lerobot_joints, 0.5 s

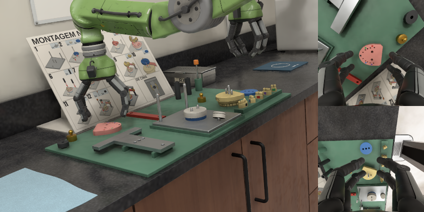R joints -11 -26 89 51 117 151 -53, 461 -121 141, 0 0 -100, -100 -2 0, 27, tips 18 -21 147, 18 21 147, -18 22 146, -18 -21 147. L joints 9 38 17 43 138 123 -11, 646 285 57, 0 -1 -100, 76 65 -1, 83, tips 18 50 146, 18 -50 146, -18 -50 146, -18 50 146. Torso joints 809. Base. Camera -199 929 327, 68 -68 -25, -72 -68 -13
{"right_j1.pos": -11.2, "right_j2.pos": -26.2, "right_j3.pos": 89.5, "right_j4.pos": 50.9, "right_j5.pos": 117.3, "right_j6.pos": 151.4, "right_j7.pos": -52.9, "right_grip.pos": 21, "right_thumb_x.pos": 18.1, "right_thumb_y.pos": -21.5, "right_thumb_z.pos": 146.8, "right_index_x.pos": 18.4, "right_index_y.pos": 21.3, "right_index_z.pos": 146.6, "right_middle_x.pos": -18.4, "right_middle_y.pos": 21.7, "right_middle_z.pos": 146.4, "right_ring_x.pos": -18.4, "right_ring_y.pos": -21.3, "right_ring_z.pos": 146.8, "left_j1.pos": 8.9, "left_j2.pos": 38.5, "left_j3.pos": 17.2, "left_j4.pos": 43.4, "left_j5.pos": 137.7, "left_j6.pos": 122.9, "left_j7.pos": -10.9, "left_grip.pos": 66, "left_thumb_x.pos": 18.4, "left_thumb_y.pos": 49.9, "left_thumb_z.pos": 146.4, "left_index_x.pos": 18.4, "left_index_y.pos": -49.6, "left_index_z.pos": 146.4, "left_middle_x.pos": -18.4, "left_middle_y.pos": -50.1, "left_middle_z.pos": 146.4, "left_ring_x.pos": -18.4, "left_ring_y.pos": 49.7, "left_ring_z.pos": 146.4, "t1.pos": 809.3, "forward.pos": 0.0, "left.pos": 0.0, "turn_left.pos": 0.0}

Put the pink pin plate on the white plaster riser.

{"right_j1.pos": -11.2, "right_j2.pos": -26.1, "right_j3.pos": 89.4, "right_j4.pos": 50.9, "right_j5.pos": 117.3, "right_j6.pos": 151.3, "right_j7.pos": -52.9, "right_grip.pos": 21, "right_thumb_x.pos": 18.1, "right_thumb_y.pos": -21.6, "right_thumb_z.pos": 146.8, "right_index_x.pos": 18.4, "right_index_y.pos": 21.2, "right_index_z.pos": 147.2, "right_middle_x.pos": -18.4, "right_middle_y.pos": 21.9, "right_middle_z.pos": 147.2, "right_ring_x.pos": -18.4, "right_ring_y.pos": -21.3, "right_ring_z.pos": 147.2, "left_j1.pos": 8.9, "left_j2.pos": 39.6, "left_j3.pos": 14.2, "left_j4.pos": 42.4, "left_j5.pos": 140.2, "left_j6.pos": 118.5, "left_j7.pos": -8.4, "left_grip.pos": 66, "left_thumb_x.pos": 18.4, "left_thumb_y.pos": 49.2, "left_thumb_z.pos": 146.2, "left_index_x.pos": 18.4, "left_index_y.pos": -49.5, "left_index_z.pos": 146.3, "left_middle_x.pos": -18.4, "left_middle_y.pos": -50.4, "left_middle_z.pos": 146.2, "left_ring_x.pos": -18.4, "left_ring_y.pos": 49.2, "left_ring_z.pos": 146.3, "t1.pos": 809.3, "forward.pos": -0.1, "left.pos": 0.0, "turn_left.pos": 0.0}
